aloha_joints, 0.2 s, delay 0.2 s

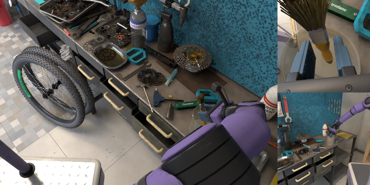R joints -25 54 19 81 32 57 62, 728 452 106, -47 49 -74, 72 70 0, 31. Camera 499 2 806, -3 61 -79, 100 4 -1
[-0.432, 0.947, 0.336, 1.407, 0.562, 0.994, 1.091, 0.33]

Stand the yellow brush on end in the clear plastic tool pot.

[-0.428, 0.938, 0.336, 1.408, 0.561, 1.002, 1.094, 0.33]
